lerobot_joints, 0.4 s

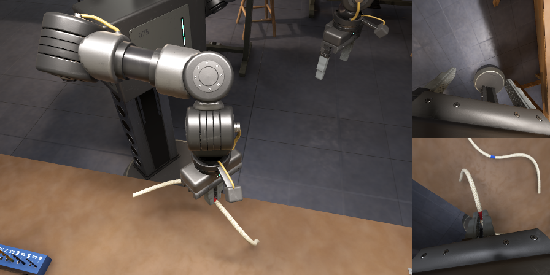R joints 128 15 -131 71 -76 43 142, 614 -244 1070, 0 0 -100, -7 -100 0, 8. L joints 132 26 -121 87 -84 37 142, 551 276 1097, 0 0 -100, 0 -100 0, 110. Torso joints 659. Camera 871 -469 1652, -50 42 -76, 67 74 -3
{"right_j1.pos": 127.5, "right_j2.pos": 14.8, "right_j3.pos": -130.6, "right_j4.pos": 70.7, "right_j5.pos": -75.5, "right_j6.pos": 43.2, "right_j7.pos": 142.3, "right_grip.pos": 8, "left_j1.pos": 132.1, "left_j2.pos": 26.3, "left_j3.pos": -120.6, "left_j4.pos": 86.7, "left_j5.pos": -83.8, "left_j6.pos": 37.4, "left_j7.pos": 142.2, "left_grip.pos": 100, "t1.pos": 659.4}

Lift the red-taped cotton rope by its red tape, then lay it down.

{"right_j1.pos": 133.9, "right_j2.pos": 8.0, "right_j3.pos": -141.4, "right_j4.pos": 62.7, "right_j5.pos": -76.0, "right_j6.pos": 56.9, "right_j7.pos": 135.2, "right_grip.pos": 0, "left_j1.pos": 132.1, "left_j2.pos": 26.3, "left_j3.pos": -120.6, "left_j4.pos": 86.6, "left_j5.pos": -83.8, "left_j6.pos": 37.4, "left_j7.pos": 142.1, "left_grip.pos": 100, "t1.pos": 659.0}
